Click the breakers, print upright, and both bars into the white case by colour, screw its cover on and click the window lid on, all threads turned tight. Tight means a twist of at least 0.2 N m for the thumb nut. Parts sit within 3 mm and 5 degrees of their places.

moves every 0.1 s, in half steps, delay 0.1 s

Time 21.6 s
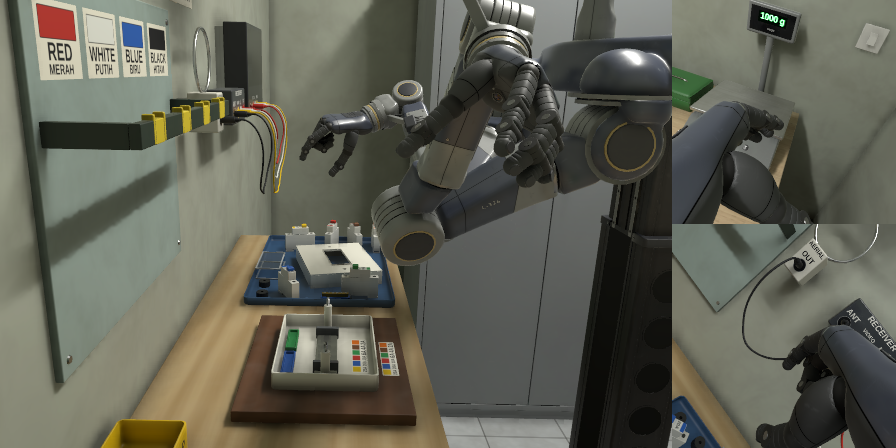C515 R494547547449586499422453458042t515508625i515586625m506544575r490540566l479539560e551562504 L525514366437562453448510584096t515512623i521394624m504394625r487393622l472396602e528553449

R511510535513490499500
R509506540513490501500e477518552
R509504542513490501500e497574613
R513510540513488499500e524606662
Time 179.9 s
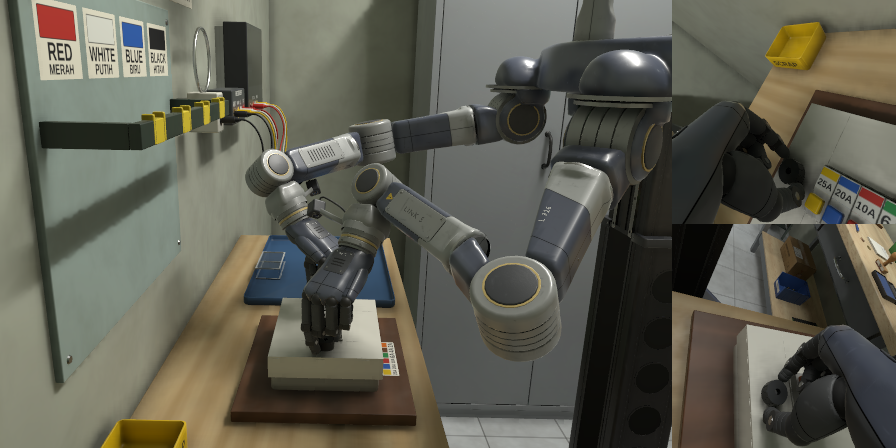C515 R499595483500600499586500449017t515524624i515569626m506543574r490541566l478539559e522536552 L499595441500600500559500581017t515476624i515430626m507457574r490460566l479461560e553562397

L503500501
R503500501
R503500503
hold
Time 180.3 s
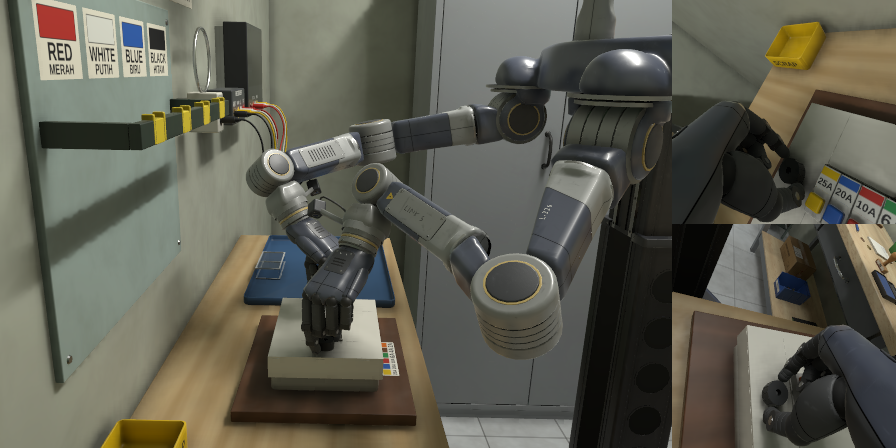C515 R499595483500600499586500448017t515524624i515569626m506543574r490541566l478539559e522536552 L499595441500600500559500581017t515476624i515430626m507457574r490460566l479461560e554562397

hold
hold
R503500501500504500500t500505500i500494500 L501498502500504500500t500495500i500507500
R501500502500508500500 L501498502500508500500
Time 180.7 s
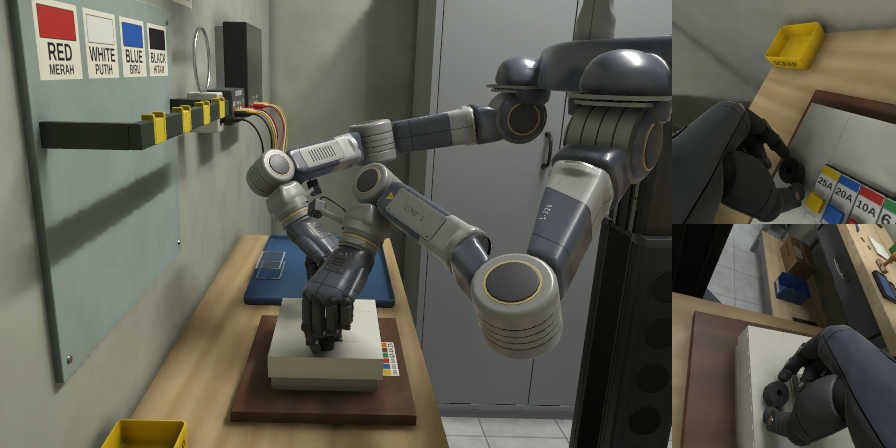C515 R499595484500600500585500448017t515524624i515569626m506543574r490541566l478539559e522536553 L499595441500600500559500581017t515475624i515430626m507457574r490460566l479461560e554562397

R501498502500518500500t500505500 L503498501498518501500t500495500
R503498501501534502500t500503499i500496499m500500499 L502498499498534501500t501497499i501503499
R501500502501566502500t501507498i501492497m500500497r500500498l501500498e511506570 L502500499500564500500t500493498i501507498m500499498r500500498l500500498e547476447
R501500502500594500500t501509498i501490497r500500497 L502500499500594500500t499492497i501507497m500500497r500500497
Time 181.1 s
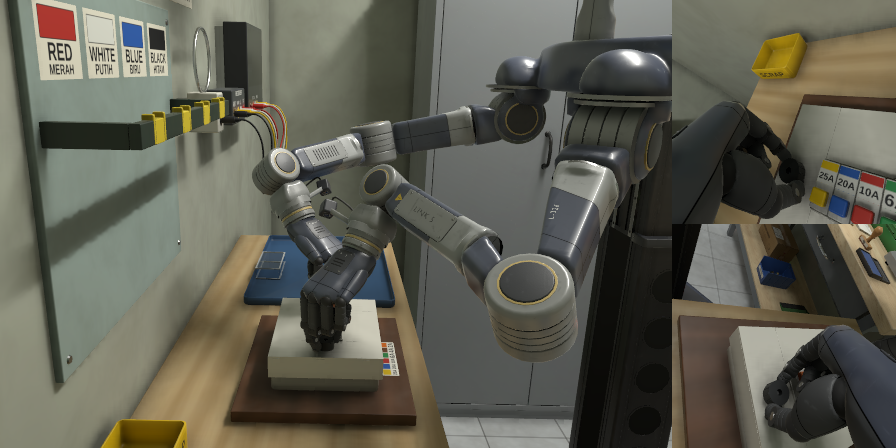C515 R499595484499600500572501431011t514528624i515565626m506543574r490541566l478539559e523537558 L499595441500600500575500566011t516473625i515436626m507457574r490460566l479461560e556561394

R503498503500604500500t502510498i502490497m500500497l501501497e527500597 L503498501500606500500t499490497i501507497m500500497l501500497e586456428
R503496501498602501500t502510497i502490497m500500497r500500497e520462581 L503498501500604500500t499489497i501508497m500500497r500500497
R503498501498586501500m500500497r500500497l501500498e507422551 L502496499501586502500i502510498m500500497r500500497l501499497
R504498500497566499500i501490497m500500497l500500498e497404519 L502496499503564501500m500500497
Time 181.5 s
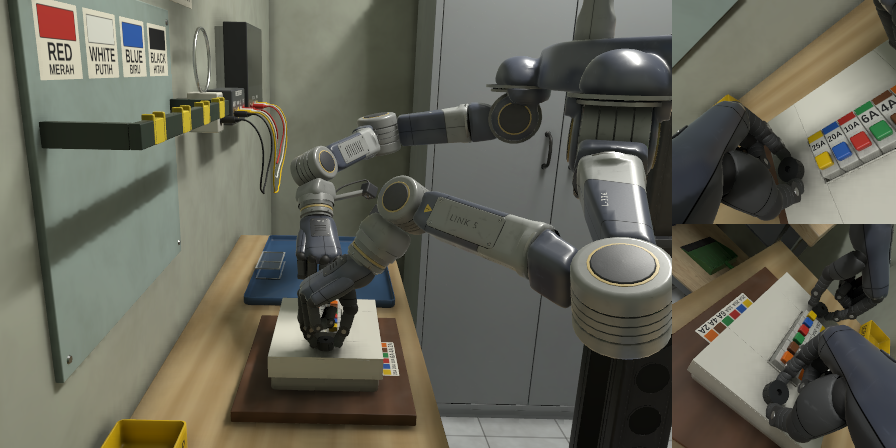C515 R499596484500600501505501400010t514529624i516564625m507543570r490541562l479540556e527534577 L499596441501600499600499496010t516471624i515436625m507456570r490460562l479461557e572551379

R503498501500554500500t503509498i500491498m500500497r500500497l500500498 L502498499503554501500i502511497m500500497r500500497l500500498
R503498501500552500500t504510498m500500497l500500498e496414480 L502498499501552502500m500500497l500500498
R503498501498550501500t504508498i501492498m500500497r500501497l500501498 L502498499500550500500m500500497r500499497l500500498
R504498500500546500500t503505499i501496499m500500497l500501498 L502498499500546500500
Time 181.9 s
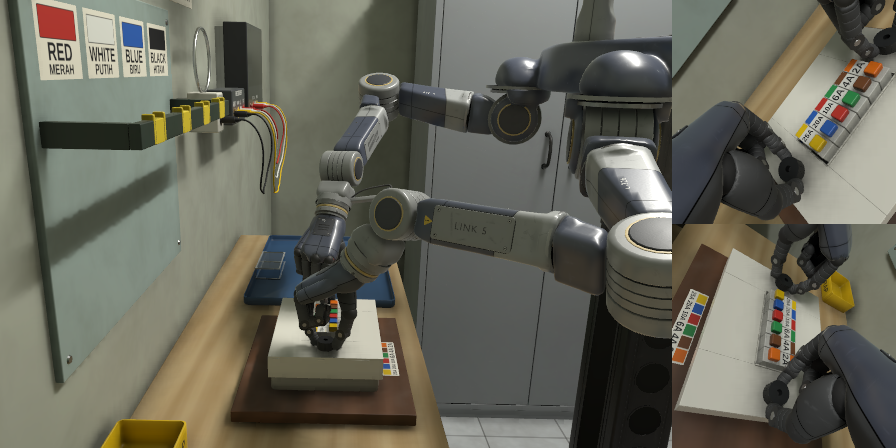C515 R499596484500600501464500407010t515529624i515564625m507543566r490541559l479540554e527514578 L499595441500600500590500456010t516471624i516436625m507456566r490460559l479460554e578543374

R504498500499544498500t502504499i501497499m500501499e497446458 L502496499500544500500t499491498m500499498l500499498
R504498500499544498500i500495499r500501500 L501496497502544499500
R504498500500544500500t502506498i501494498 L502498499503544501500i501511497m500499498r499499499
R504498500500552500500t502508498i501491498r500501499 L502498499500550500500
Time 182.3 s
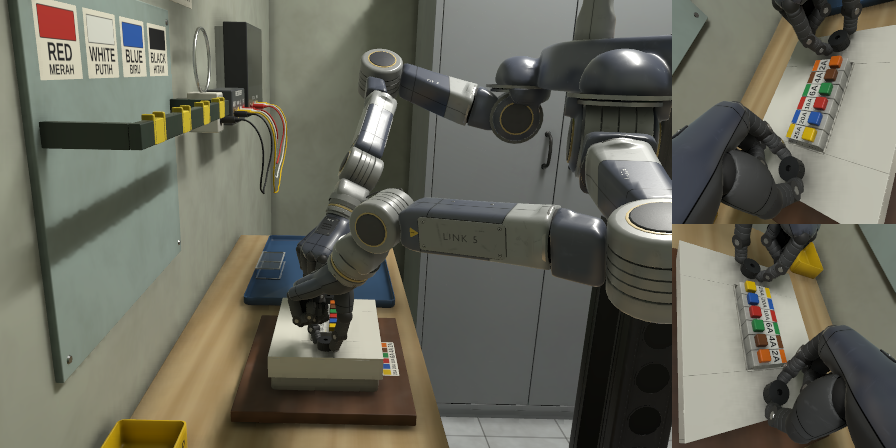C515 R499596484500600501436501423011t515529624i515565625m507544565r490542558l478541552e526502570 L499595441500600500570500428010t516470624i516436625m507455564r490459557l478459552e577539373

R502498499500570500500t502509498i501490497m500501499l500501499e485536476 L502498499498568501500
R502498499500586500500t502509498i501489497e481536451 L502498499500584500500r500498499l500499499
R502498499501598502500r500501499e480534428 L501498497500596500500
R502498499501608502500t503510497m500500499e483530409 L501498497500608500500
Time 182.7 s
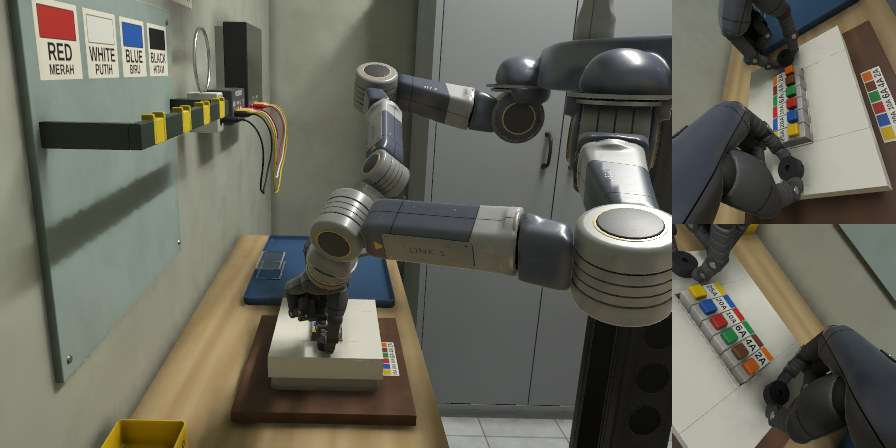C515 R499596484501600500405501469010t515529624i515564625m507545564r490542557l478542551e524509565 L499595441500600500522500403010t516470624i515435625m507455563r490457556l478458551e570542376

R502498499500614500500t503511497 L502498499500612500500
R502498499500614500500e495538404 L500498500499612498500t498493498e399478563
R502498499502614499500 L500498500499614498500
R502498499502610499500e508538418 L502498499500610500500e417472571
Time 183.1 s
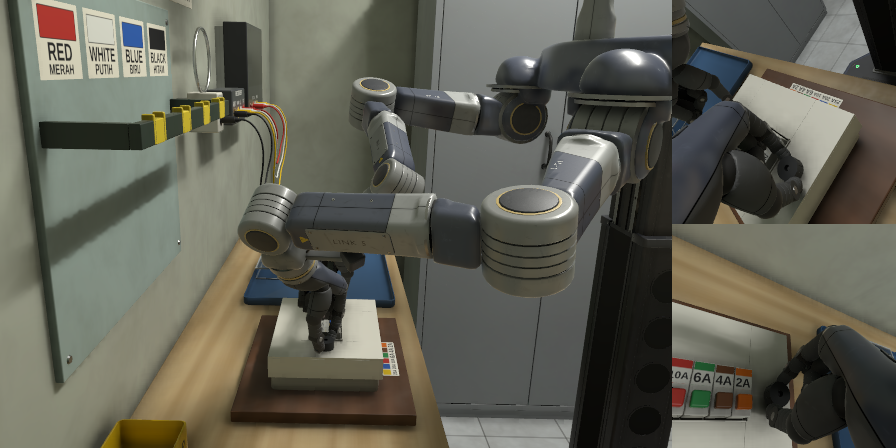C515 R499595484500600499414500550011t514529624i515563625m507545563r490543556l478542551e521516546 L499595441500600500442500419009t515469624i515435626m507455563r490457556l478458551e551539387

R503498501502576499500 L502496499500574500500
L500496500497528499500
Lt501493498i502513496
R503498501499502498500 L502498499
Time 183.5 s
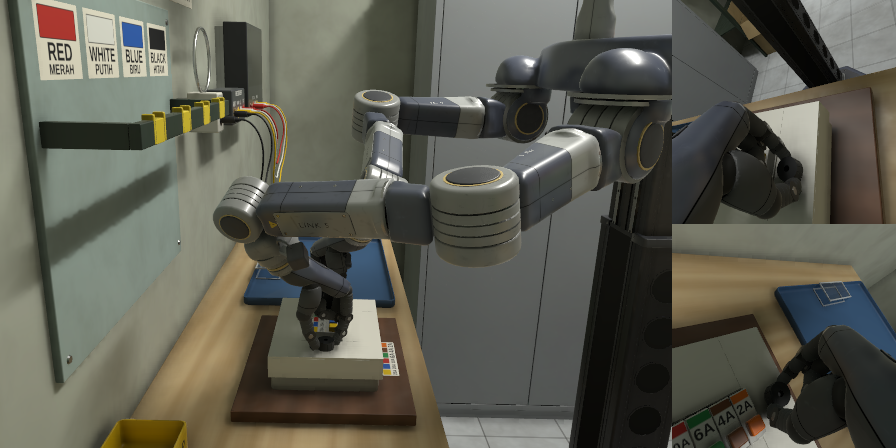C515 R499596484499600500443499582010t513529624i515564625m507545563r490543556l478542551e522521535 L499595441500600500413500451010t514470624i515435626m507455563r490457556l478458551e540535397

Rt506511497 L502498499500500500500
hold
Rt505510498i501492498 Lt501493498i502510497
R503498501501498497500t501504499i500497499 L500498500498496501500t501497499i501504499
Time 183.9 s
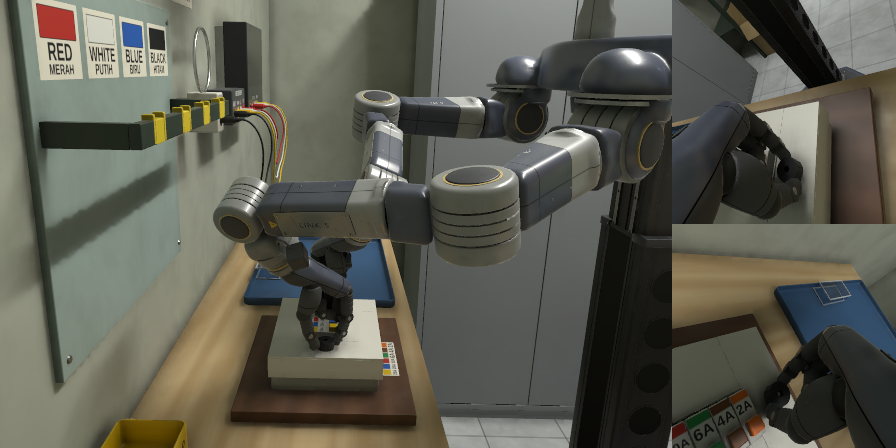C515 R499596484499600500444500583010t514529624i515564625m507545563r490543556l478542551e522522535 L499595441500600500412501452010t514470624i515436625m507455563r490457556l478458551e539536397

R502498499501494497500t499499500i500501500 L500498500498492501500t500501500i500499500
R503498501500484500500t499498500i500502500 L502498499500482500500t500502500i500498500
R503498501500472500500t500497500i500502500 L502498499500470500500t500504500i500498500
R501500502499442498500t500497500e495478539 L503498501500442500500e539510464
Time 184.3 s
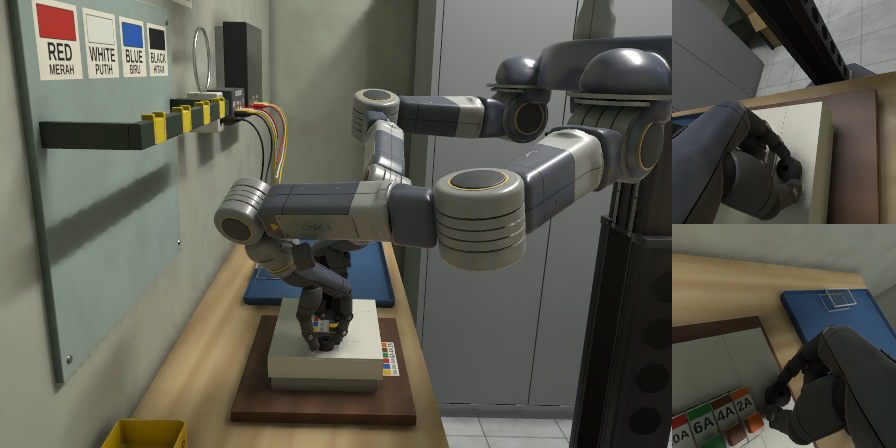C515 R499595483499600500436499577013t513528624i515566625m507545563r490543556l478542551e522521536 L499595441500600500418500443013t514471624i515432626m507455563r490457556l478458551e541536396

R502500504499410498500t500498500 L503498503500408500500i500499500
R504500505500394500500t501499500i500501500m500499503r500499502l500499502e497464584 L503498503500392500500e582522438
R504498505500390500500i500502500m500499506r500498504l501498503 L501498502499390503500
R504498505500390500500r500498507l501498506e511468600 L501498502500388500500
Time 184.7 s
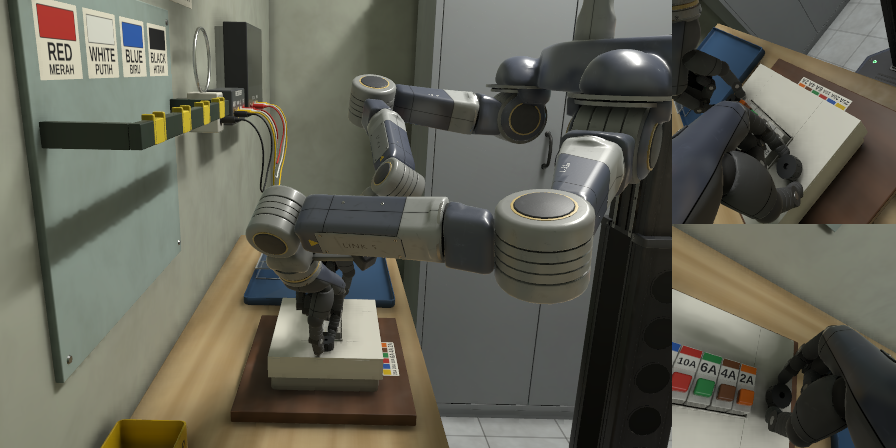C515 R499596483500600500402500518016t514525624i515568625m507544564r490542557l478541552e521515548 L499595440500600499473500404016t514474624i515431626m507455563r490457556l478458551e554540385

R503500503500390500500t501499501m499500505l500500504 L502498504500388500500i500501499
R501500502499400498500m499501504l500500503e519474575 L502498504500400500500e570492470
R499500503499414498500r500500502l500500502 L501498502501414502500
R501500502499424498500m500500502r500500502e515452515 L501498502501424502500m500500501r500501501l500500501
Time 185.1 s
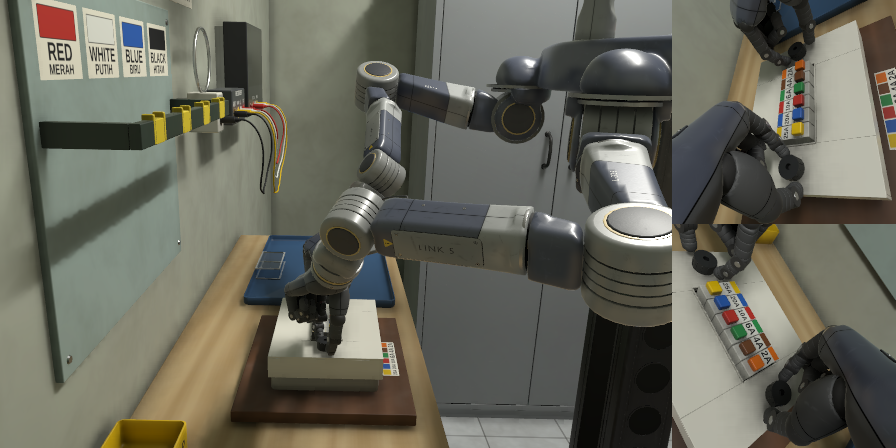C515 R500596484500600501418501443018t515524625i515570625m506544571r490541563l478540557e524508567 L499595441501600499550499413016t514474624i515432625m507455563r490457556l478458551e572541375

R500498500497440499500m500500502e512446493 L502498504503438501500m500501504r500502504l500501503
R497496499496456502500l501500501 L503498501502454499500i500499501m500501506l501502504e510504498
R497496499498462501500m500500502r500499501e501520522 L503498501500460500500t501501501m500500506l501502505
R501498502500462500500e498568545 L503500501500462500500m499500506r500502504l500500503
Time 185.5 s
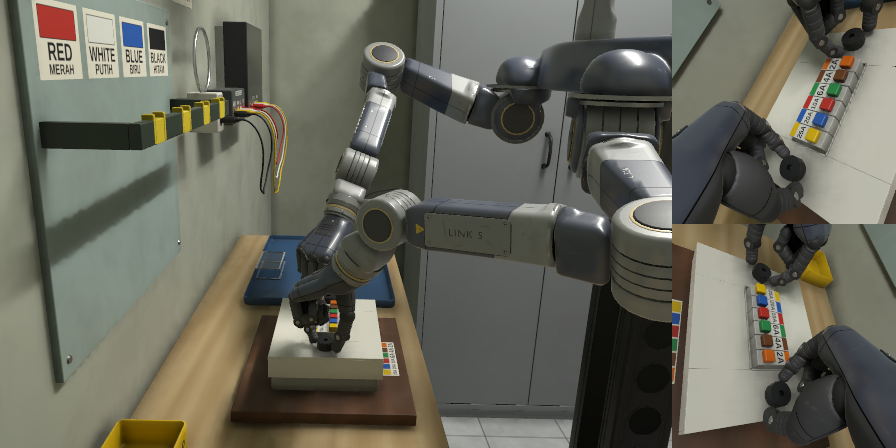C515 R499596484500600501449500414018t515524625i515570625m506544573r490541565l479540559e527499569 L499595441500600500582500442016t514474624i515431625m507456567r490459559l478460554e578539373

R502500504500460500500l500499501e500596555 L502500504500462500500m499500505l500500503
R502500504498458501500e503604542 L502498504497458499500m500501503r500502503
R503498501498444501500e507620527 L501498502497446499500m500500502r500500502
R502498499500432500500e506630499 L502498499500434500500m500500502r500500502l501500501
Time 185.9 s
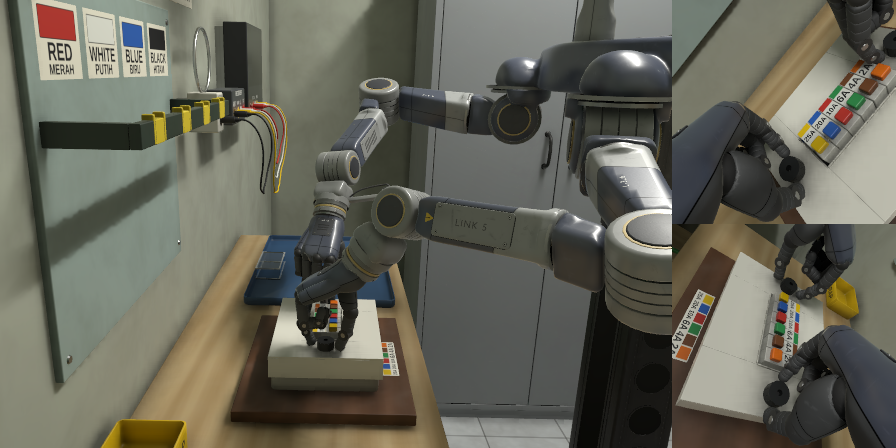C515 R499596484500600500479500402017t515524625i515569625m506544574r490540566l479539560e527517578 L499596441501600500596499471017t515475625i515430626m506457573r490461563l478460557e577542374

R502498499501426502500e504616470 L500498500501426502500
R503502503501410502500 L501500502500410500500r500500502l500500501
R507504501502394499500 L501498502500396500500
R504502498501388502500 L503500501498390501500r500499501l500501501e407548582
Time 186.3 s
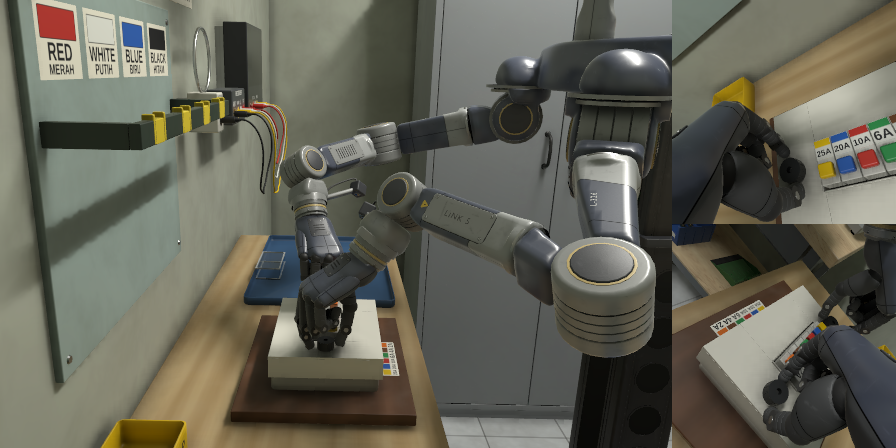C515 R499596484500600500541500409017t515524625i515569625m506544574r490540566l479539560e527540574 L499595441500600501594500533017t515475625i515430626m506457574r490461565l478460558e569552381

R502498499501394502500 L503500501497396499500
R502496499501434502500 L503500501499434498500
hold
R503496503503496501500
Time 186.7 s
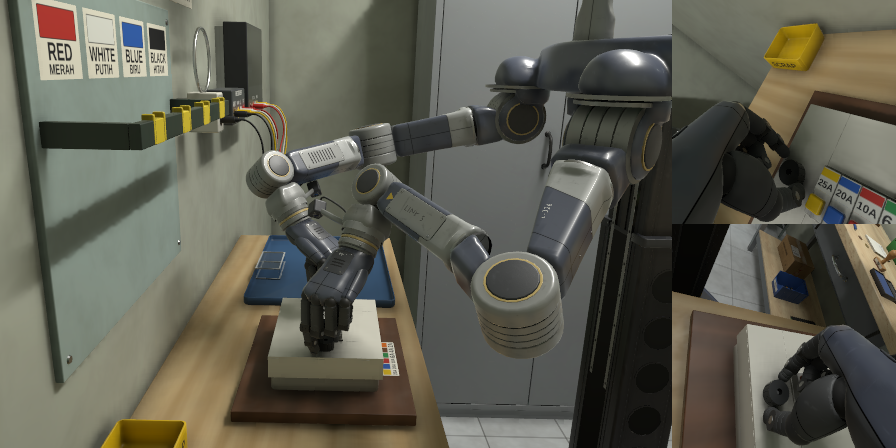C515 R499596483500600499586499448017t515524625i515569625m506544574r490540566l479539560e523538553 L498595441500600501559500581017t515476625i515430626m506457574r490460566l478461559e554561396

L503498503497500499500
hold
hold
hold
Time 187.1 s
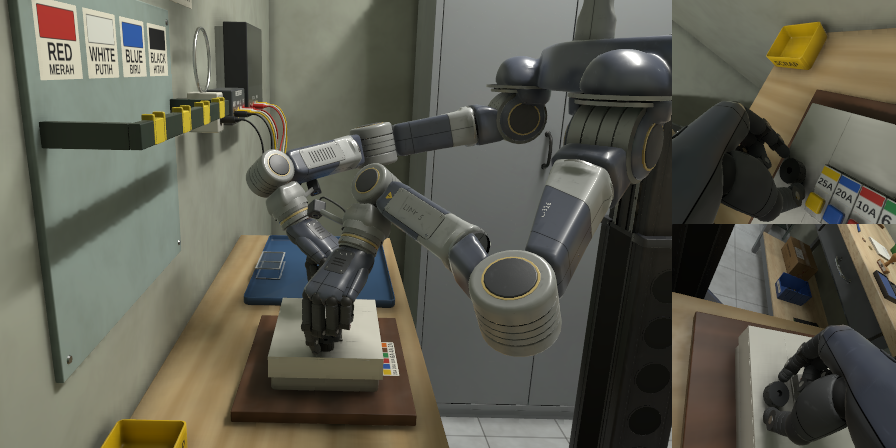C515 R499595484500600500586500449017t515524625i515569625m506544574r490540566l479539560e523538552 L499595441500600500558500581017t515476625i515430626m506457574r490460566l478461559e553561397

hold
R503498501 L503498503
hold
L502500504
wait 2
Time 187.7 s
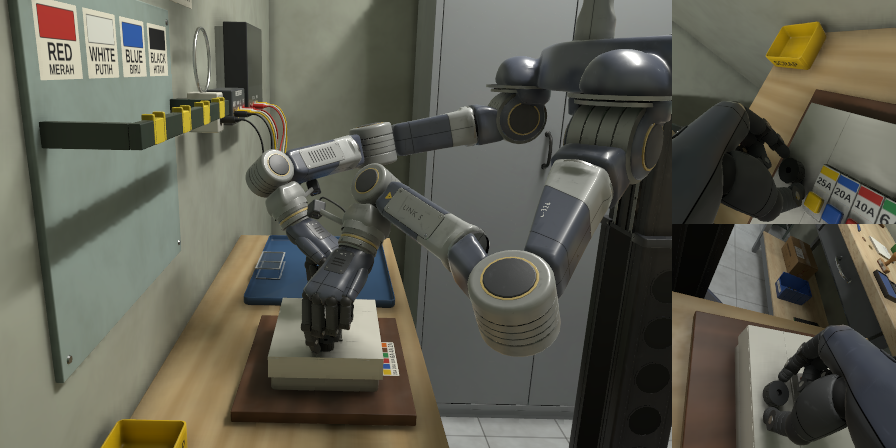C515 R499595484500600500586500449017t515524625i515569625m506544574r490540566l479539560e523538552 L499595441500600500559500581017t515476625i515430626m506457574r490460566l478461559e553561397

hold
R503498501500504500500t500506500i500495500 L503498501500504500500t500494500i500506500
R503500501500510500500 L503498501500510500500
R503500503498520501500i500495500 L503498501500518500500t500497499i500504499e510488483
R503498503498532501500t501504499i501496499 L503498501501532502500t500494498i500506498m500500498r500500499l501500499
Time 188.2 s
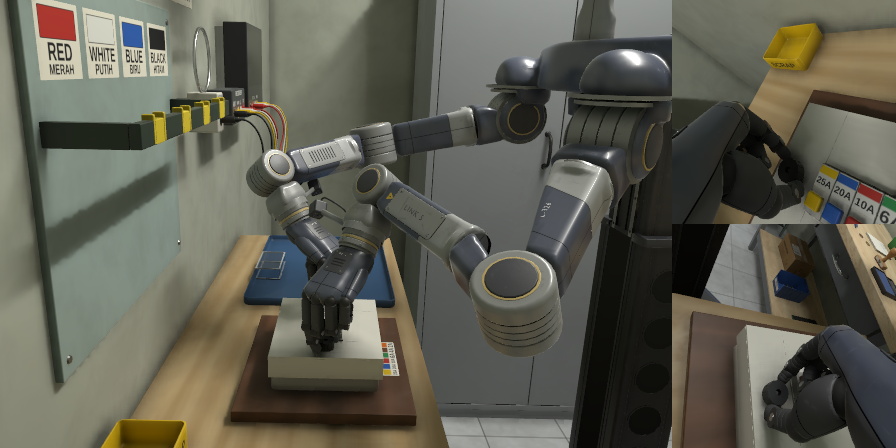C515 R499596483500600500584500446012t515528625i515566626m506544574r490540566l479539560e523538553 L499595441500600500562500579012t515473625i515434626m506457574r490460566l478461559e553561396

R502500504500564500500t502509498i501492498m500500498r500501498l500501498e512512569 L500498500500566500500t500490497i501509497m500500497r500500497l501500497
R501500502500594500500t502511497i501491497m500500497r500500497l501500497 L502498499500594500500t500488497i501509497m500500497e571462428
R503498503500602500500i501490497m500500497r500500497l501501497 L503496501501600502500m500500497r500500497l501500497
R503498503500598500500m500500497r500500497l501501497e525494578 L503496501500596500500m500500497r500500497l501499498e575452441
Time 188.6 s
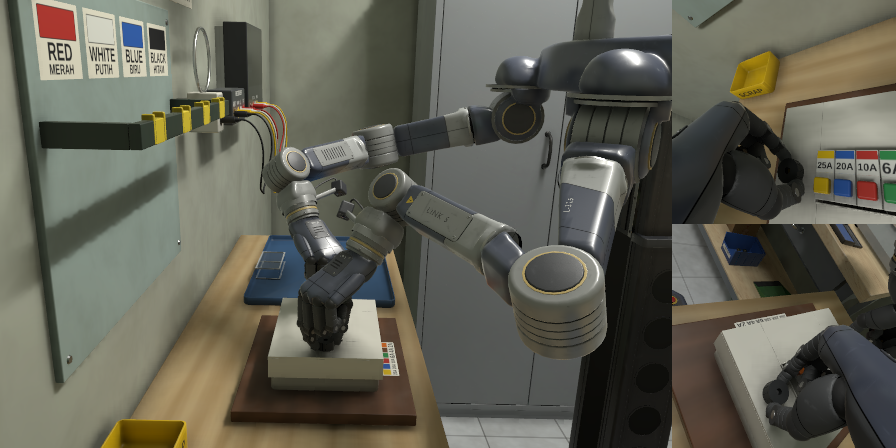C515 R499596484500600500550500414010t514530624i515565625m506544572r490540564l479539558e526540568 L499596441501600500591500542010t516472624i515437625m506456572r490460564l479461557e563555385

R504498500500588500500t503510497m500500497r500500497 L502496499500588500500m500500497l501499498
R504498500498576501500t504511497m500500497r500500497l500500498 L502498499503578501500i502509497m500500497r500500497l500500498
R504498500498568501500m500500497r500500497l500500498 L502498499503570501500m500500497l500500498
R504498500500568500500 L502498499501568502500t498491498m500500497r500499497l500500498
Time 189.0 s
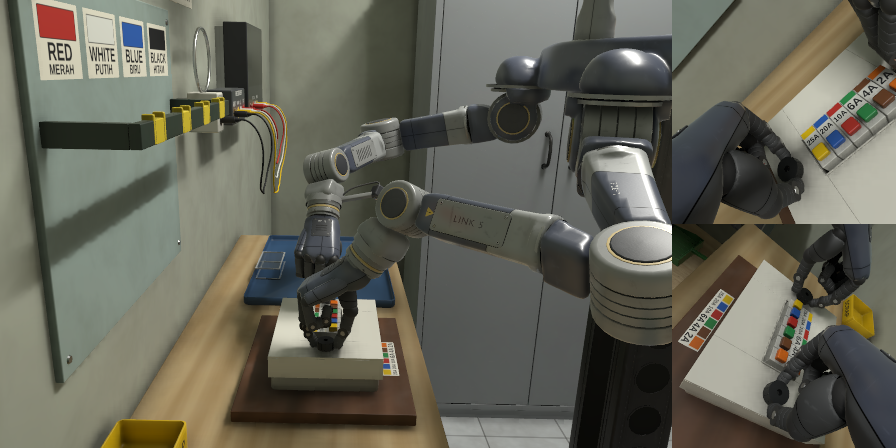C515 R499596484500600500485500401009t513530624i515564625m506544569r490540561l479540555e530537581 L499596441501600499597499477010t517471624i515436625m506456568r490460561l479460554e576545375

R504498500500568500500m500500497r500501497l500501498e497490499 L500498500500568500500
R504498500501568502500 L500496500502566499500i501510498m500500497r500499498l500499498
R504498498501568502500m500500497l500501498 L500496500503568501500
R504498498500576500500t504510497m500501498r499501499e488522462 L500496500501576502500m500499498r499499499e472532516
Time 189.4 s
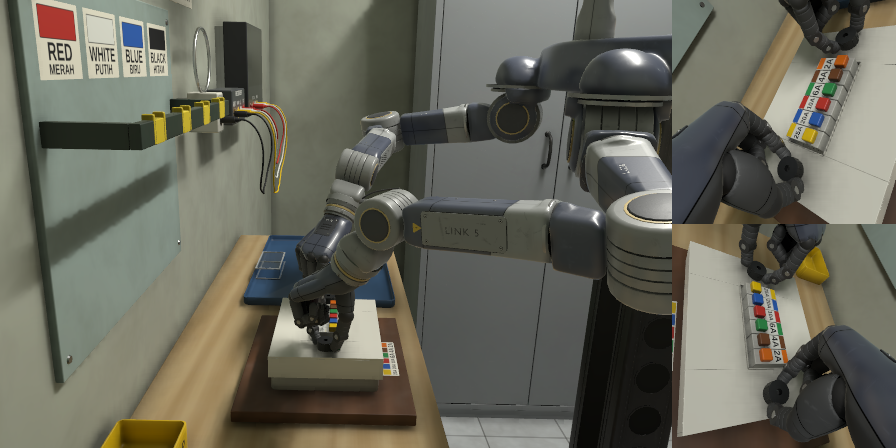C515 R499596484500600500439500421009t513530624i515565625m506544565r490541558l479541552e530535582 L499596441501600499573499432010t516470624i516435625m506456565r490459558l479460552e576537373

R504498498500584500500 L500496500500584500500e457546527
R501498497501590502500 L500498500502592499500
R501498497501600502500t505511497m500500499r500501499e478526405 L500498500502602499500t498491497r500499499l500499500e417502540
R501498497501610502500 L501498502500610500500
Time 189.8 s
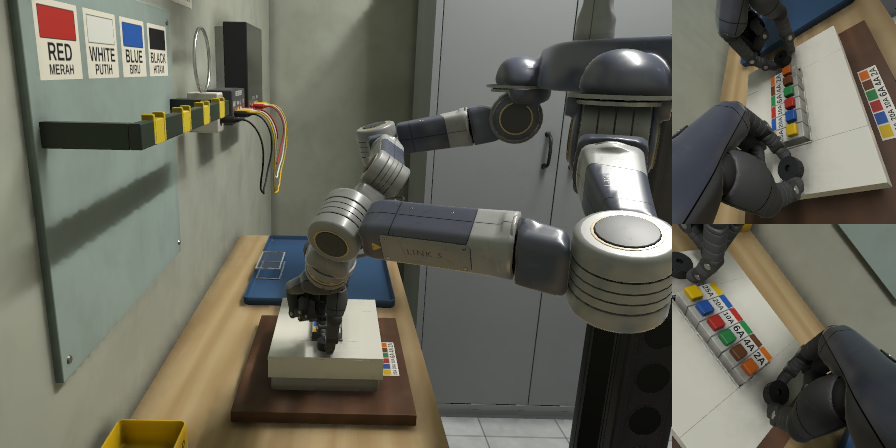C515 R499596484501600500404501472010t513530624i515564625m506545563r490542557l478541551e527540571 L499596441500600500520500402010t516470624i515435625m506455563r490458557l479459551e568544378

R501496497503612501500e490524382 L501498502500612500500e398470557
R501496497503612501500 L501498502499612498500e399458563
R501498497503614501500e500494395 L501498502499614498500
R502498499502592499500e497470418 L501496502499592498500
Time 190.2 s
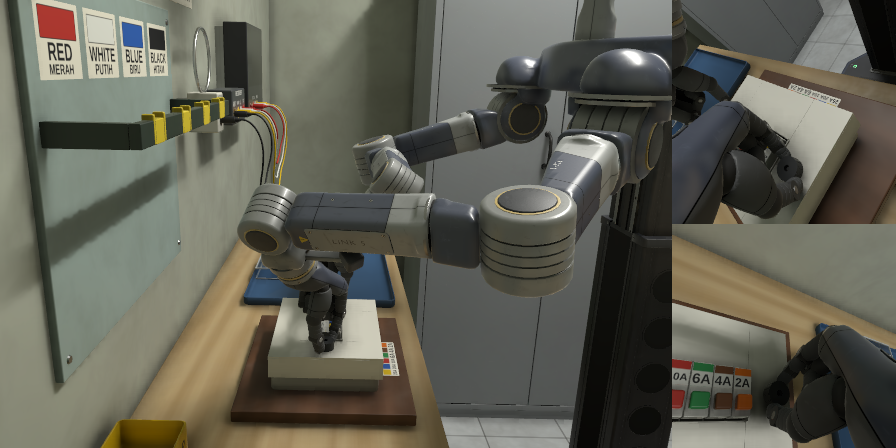C515 R499596484500600500415501552010t513529624i515564625m506545562r490542556l478541551e525546548 L499596441500600500440500420010t516470624i515435625m506455563r490458556l478458551e548538389

R501496497501546502500 L501496502499546498500
R499496498501512502500
R500496500 L503496501500502500500
hold
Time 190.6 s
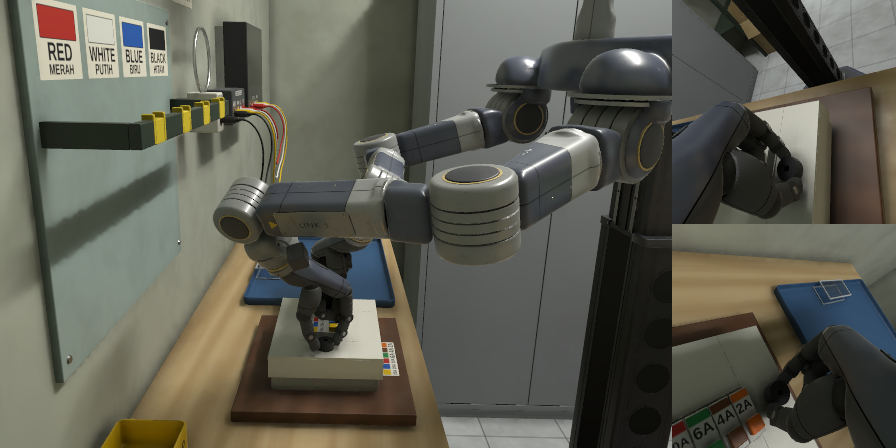C515 R500596484500600500444500583010t513530624i515564625m506545562r490542556l478541551e525543538 L499596441500600500413500451010t515470624i515435625m506455563r490458556l478458551e539535397

hold
R500496500500496500500t504506499i501495499e497490497 L501498502500496500500t499496499i501506498
R500496500500492500500t500501500i500499500e494482502 L501498502500490500500t500499500i500501500
R500498500500482500500t500499500i500501500e494484511 L503498501498480501500t500501500i500499500
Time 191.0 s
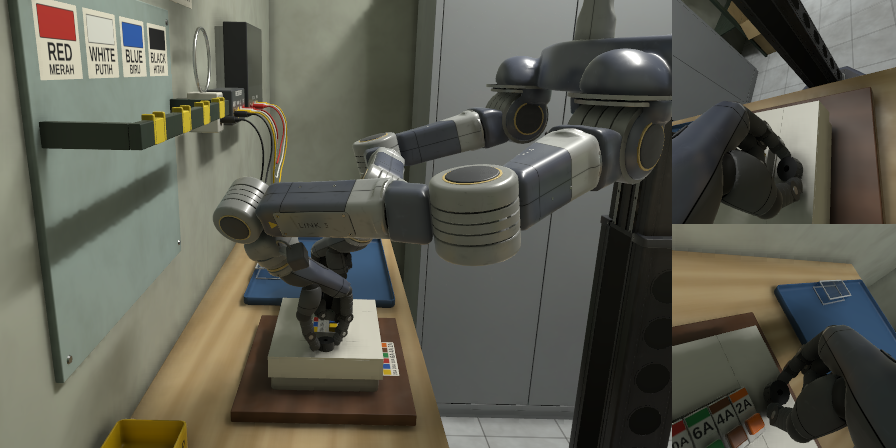C515 R500596484500600500443500582010t514530624i515565625m506545562r490542556l478541551e524542538 L499596441500600500413501450010t515470624i515435625m506455563r490458556l478458551e539535397

R500498500500466500500t500497500i500502500 L503498501498468501500t500503500i500498500
R500498500500434500500i500502500 L501498502500436500500i500498500e541514463
R501498502500404500500 L502498504501404502500
R502498504500392500500t500498500m500499503r500499502l500499501e495470598 L503500503501390502500e586522437
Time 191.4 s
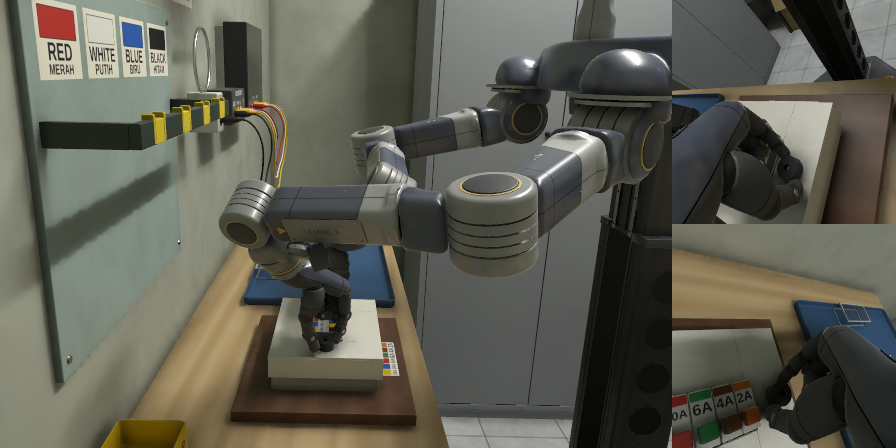C515 R499596483500600500421500562014t513527624i515567625m506545562r490542556l478541551e523538544 L498595441500600500432500427014t515473624i515432625m506455563r490458556l478458551e545537391

R503498503500390500500t501498500m500499505r500498503l501498503 L503498503500388500500
R503498503500390500500m500499505e513470606 L503498503500388500500t500501500m500500502r500501501l500501501
R502498504498392501500i500501500m500500502r500498503l500499505e520468602 L499498503501392502500
R500498504498404501500m500500502r500500505 L499498503501404502500i499499500
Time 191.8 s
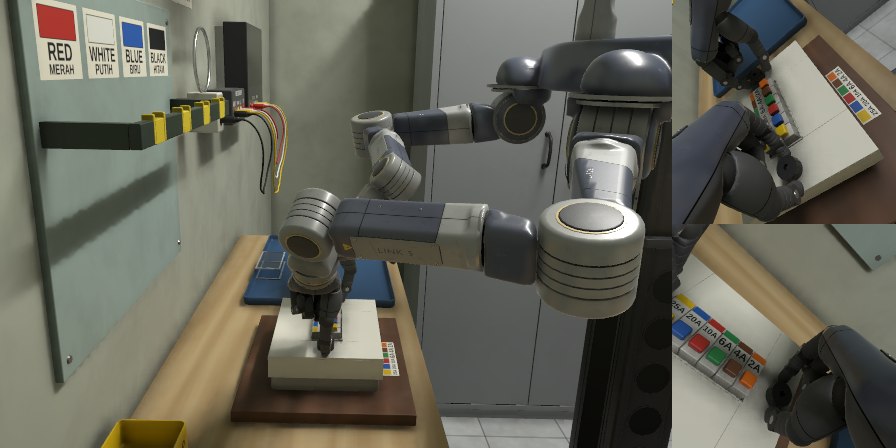C515 R500596483500600501402501482016t514525624i515568625m506544567r490540559l479540553e524532566 L499596441500600499509499400015t515473624i516432626m506455563r490458556l478458551e565541378

R501500502499418498500m500500502l500500503e516472552 L502498504502418499500m500501502r500500502l500500502
R501500502499426498500r500501503l501500502 L503498501502426499500t500501500m500501505r500502503l500500503
R498498501497432499500m500500502r500500502 L503498501500432500500m500500504r500501506l501501503e517492493
R498498501498438501500t501500500m500500502r500500502l500500502 L503498501500436500500m500500504l501503504
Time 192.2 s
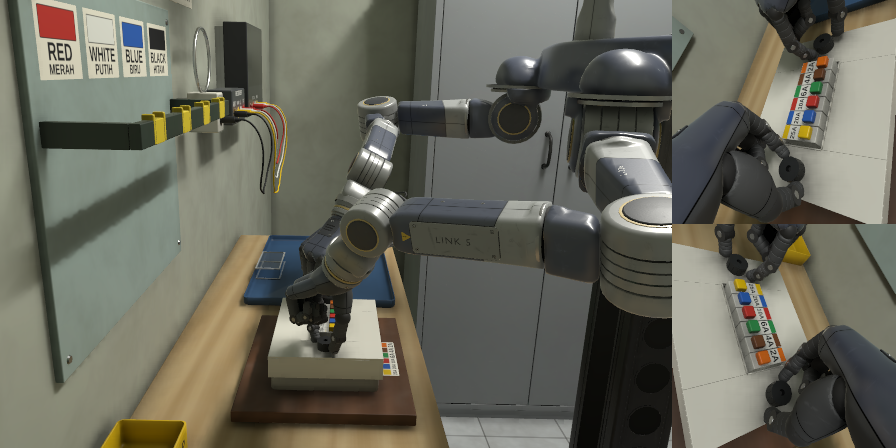C515 R500596484500600501434501425017t514525624i515569625m507544569r490540564l478539558e527526579 L499596441500600500568500427015t515474624i515431626m507456567r490459559l478459553e576538373

R498496501498440501500m500500502r500500502 L501500502500438500500m500499504l501502503
R500498500498440501500m500500502l500500501 L501500502500438500500t500501501r500500502l501501503
R503498501500436500500m500500502e506570493 L501498502500436500500m500500502r500500502
R503498501500432500500m500500502e506590478 L501496502498434501500m500500502r500500502
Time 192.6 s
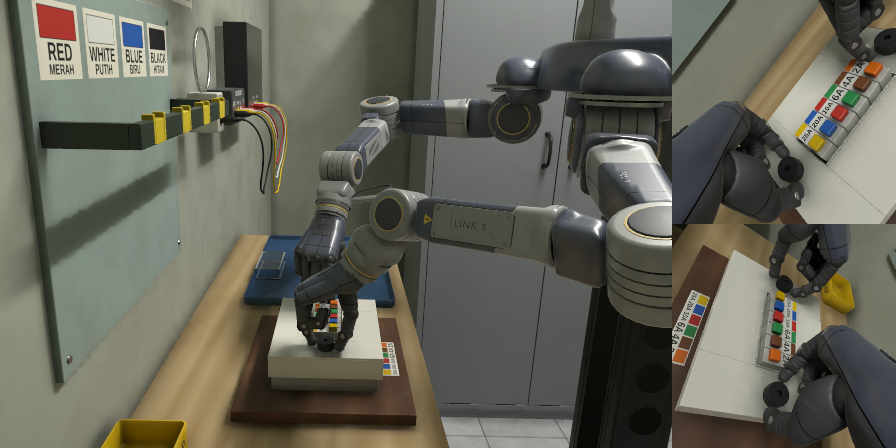C515 R499596484500600500474500403017t515525624i515569625m507543571r490540566l478539559e528527581 L499596441501600500594500467017t515475624i515431626m507456572r490460564l479462558e577541374

R503500501500428500500m500500502e504590459 L501498502498428501500l500500501
R503502501500412500500m500500502 L500500500500412500500
R509504500502394499500 L500500500500396500500m500500501e415550565
R506502499501388502500 L502500499499390498500l500499501
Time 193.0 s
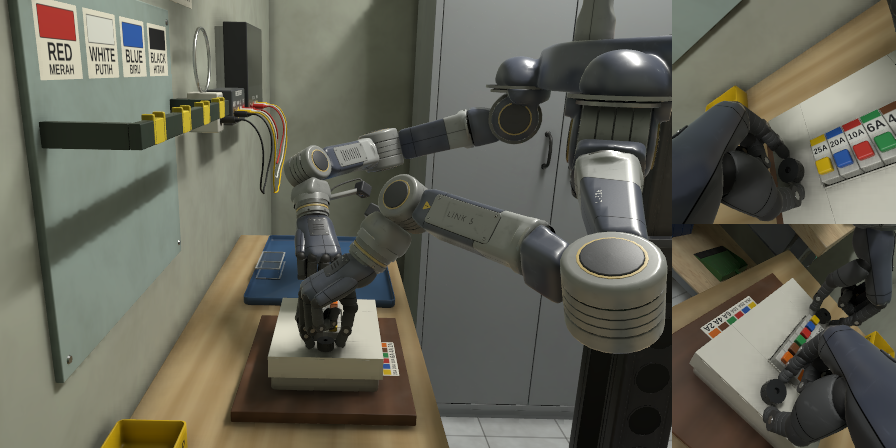C515 R499595484500600500531500405016t515525624i515568625m507543573r490540566l479539560e528544573 L499595441500600501597500523017t515476625i515431626m507456573r490460566l479462559e568552381

R502498499501396502500i500501500 L502500499497396499500e417536584
R502496499500434500500 L505500502497436499500
L505498502497478499500
hold
